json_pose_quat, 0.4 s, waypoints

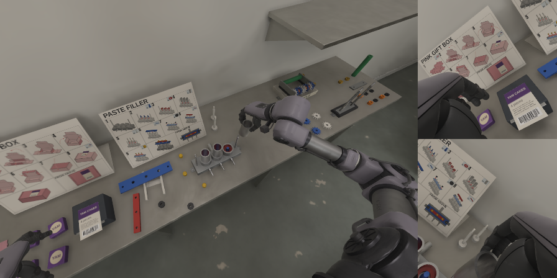R 467 -397 238, 9 2 -100, 100 0 9, 35, tips 15 21 124, 23 71 125, 5 71 125, -12 42 56, -28 40 51. L 443 359 216, 0 0 -100, -100 0 0, 96, tips 15 12 123, 26 -105 124, 5 -106 125, -16 -106 122, -40 -102 103. Base. Head -34 58. Camera 217 -38 775, 44 -30 -85, -56 -83 0
{"right": {"position": [0.467, -0.397, 0.238], "rotation": [0.026, 0.706, 0.707, 0.039], "gripper": 0.035, "thumb": [0.015, 0.021, 0.124], "index": [0.023, 0.071, 0.125], "middle": [0.005, 0.071, 0.125], "ring": [-0.012, 0.042, 0.056], "little": [-0.028, 0.040, 0.051]}, "left": {"position": [0.443, 0.359, 0.216], "rotation": [0.001, -0.707, 0.707, 0.001], "gripper": 0.096, "thumb": [0.015, 0.012, 0.123], "index": [0.026, -0.105, 0.124], "middle": [0.005, -0.106, 0.125], "ring": [-0.016, -0.106, 0.122], "little": [-0.040, -0.102, 0.103]}, "base": [0.000, 0.000, 0.000], "head": [-0.592, 1.011]}

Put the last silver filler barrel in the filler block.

{"right": {"position": [0.485, -0.338, 0.189], "rotation": [0.033, 0.558, 0.828, 0.051], "gripper": 0.021, "thumb": [0.019, 0.055, 0.112], "index": [0.022, 0.053, 0.120], "middle": [0.005, 0.054, 0.119], "little": [-0.027, 0.040, 0.051]}, "left": {"rotation": [0.000, -0.707, 0.707, 0.000]}}
